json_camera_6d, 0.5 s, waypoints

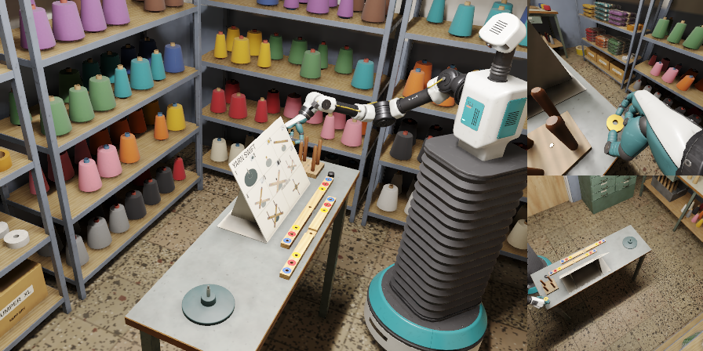R 119 -132 2104, -2 100 5, -100 -2 -8, 16, tips 17 24 106, 17 68 108, 7 44 66, -9 40 58, -21 39 53. Base. Camera 1044, 6 -85 -52
{"arm": {"position": [0.119, -0.132, 2.104], "rotation": [0.075, 0.052, -0.996, -0.997, -0.017, -0.076], "gripper": 0.016, "thumb": [0.017, 0.024, 0.106], "index": [0.017, 0.068, 0.108], "middle": [0.007, 0.044, 0.066], "ring": [-0.009, 0.040, 0.058], "little": [-0.021, 0.039, 0.053]}, "base": [0.000, 0.000, 0.000]}

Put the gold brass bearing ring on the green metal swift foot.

{"arm": {"position": [0.125, -0.222, 2.013], "rotation": [-0.075, 0.033, -0.997, -0.992, -0.106, 0.071], "gripper": 0.001, "thumb": [0.017, 0.028, 0.105], "index": [0.018, 0.061, 0.105], "middle": [0.007, 0.045, 0.062], "ring": [-0.010, 0.041, 0.056], "little": [-0.021, 0.040, 0.052]}, "base": [0.000, 0.000, 0.000]}
